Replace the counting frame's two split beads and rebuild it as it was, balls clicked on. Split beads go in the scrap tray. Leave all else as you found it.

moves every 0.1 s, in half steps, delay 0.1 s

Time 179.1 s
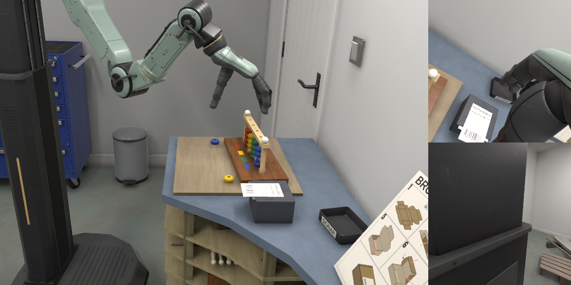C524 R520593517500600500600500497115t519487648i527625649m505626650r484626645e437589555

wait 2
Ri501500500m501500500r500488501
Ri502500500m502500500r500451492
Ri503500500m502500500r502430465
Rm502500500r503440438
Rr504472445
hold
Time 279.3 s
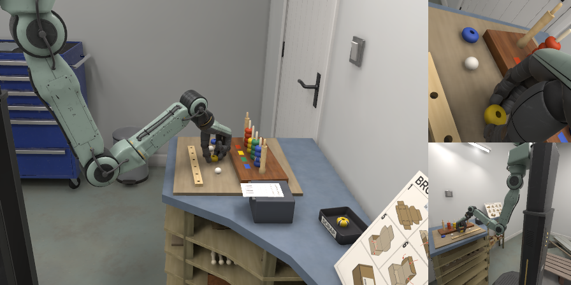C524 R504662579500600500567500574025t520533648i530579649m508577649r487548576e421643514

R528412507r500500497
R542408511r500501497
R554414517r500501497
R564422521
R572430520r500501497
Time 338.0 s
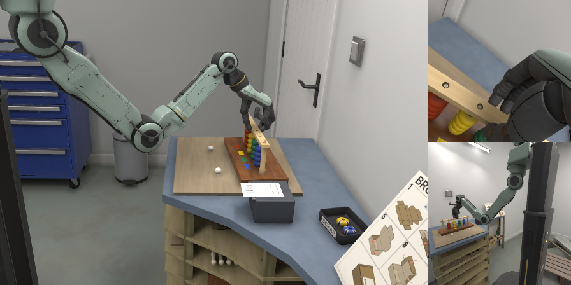C524 R539634583500600501599500514023t520535648i531577650m508578650r487551568e450624534

R498482500t500496500i500506500m500505500r500500501
R492462504t500494501m500506500r500498506
R470460515t500496500m500504500r500499506
R445468529t500498500i499501500r500499507
R427488540498498500500r500499506
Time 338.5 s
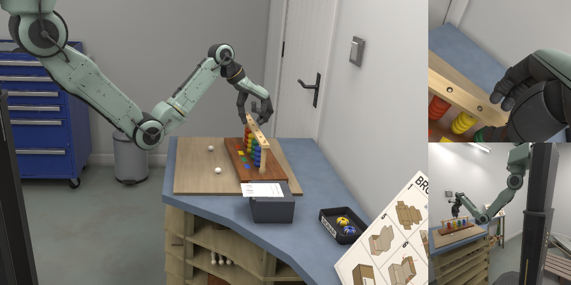C524 R535627585500600502599500514034t519529648i531583650m509583650r487550573e451623536

R419508544r500499505
R419528542r500499503
R423544540
R431560536
R439568531r500500501
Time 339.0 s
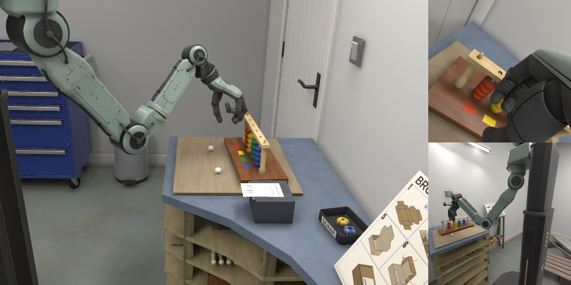C524 R513633596501600501599499515035t519529648i530583650m509583650r487548579e438629540

R449578527
R456580523
R468568517500498500500
R478552510
R490526504
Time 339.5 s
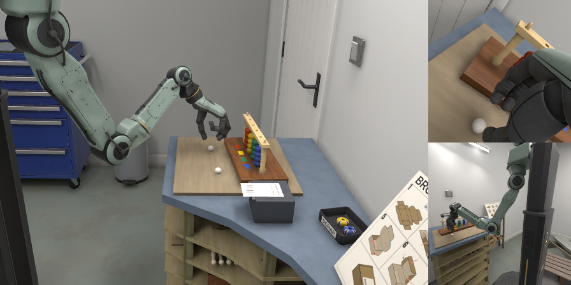C524 R501653603501600500599499515035t519529648i530583650m509583650r487548580e425637535

R498508502
hold
hold
R502516500t500501500i500498500m500498500
R502534498t500502500m500499500
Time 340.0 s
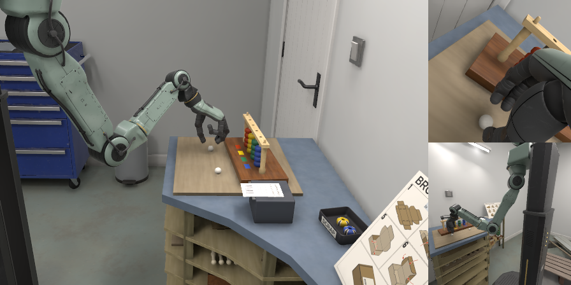C524 R500656603501600500599499515035t519529648i530583650m509583650r487548580e423637534

R502538498t501509499i500495499m499496499r500500498
R500530500t500499500i500499500m499500500r500500499
R500514500t500499500i500501500m500500501r500500501
R500502500500500500500m500501501r500500501
R500500498
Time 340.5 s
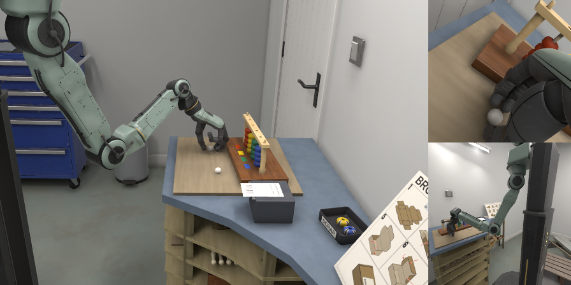C524 R501663603500600500599500515030t519531648i530581650m508582650r487548580e421639532

hold
Ri500498500m500497500
R500500500t500504501i500495500m500494500
R500502500i500495500
Ri500495500m500494500
R500502502t500506500i500495500m500494500
